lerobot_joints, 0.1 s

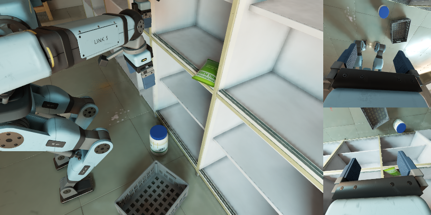R joints 19 110 -16 130 104 -75 29, 385 -483 1066, 11 1 -99, -7 100 0, 94. L joints 92 11 -84 84 91 -96 74, 597 -33 1049, 0 0 -100, 0 -100 0, 94. Torso joints 245. Camera 188 -997 1453, 33 63 -70, 88 -48 -1
{"right_j1.pos": 18.7, "right_j2.pos": 110.4, "right_j3.pos": -16.5, "right_j4.pos": 130.2, "right_j5.pos": 103.9, "right_j6.pos": -74.8, "right_j7.pos": 29.2, "right_grip.pos": 100, "left_j1.pos": 92.0, "left_j2.pos": 10.6, "left_j3.pos": -84.0, "left_j4.pos": 84.2, "left_j5.pos": 91.3, "left_j6.pos": -96.5, "left_j7.pos": 73.7, "left_grip.pos": 100, "t1.pos": 244.6}

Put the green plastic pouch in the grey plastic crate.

{"right_j1.pos": 20.6, "right_j2.pos": 106.0, "right_j3.pos": -20.5, "right_j4.pos": 128.0, "right_j5.pos": 94.3, "right_j6.pos": -68.9, "right_j7.pos": 23.6, "right_grip.pos": 100, "left_j1.pos": 91.9, "left_j2.pos": 10.6, "left_j3.pos": -84.1, "left_j4.pos": 84.1, "left_j5.pos": 91.3, "left_j6.pos": -96.4, "left_j7.pos": 73.7, "left_grip.pos": 100, "t1.pos": 245.1}
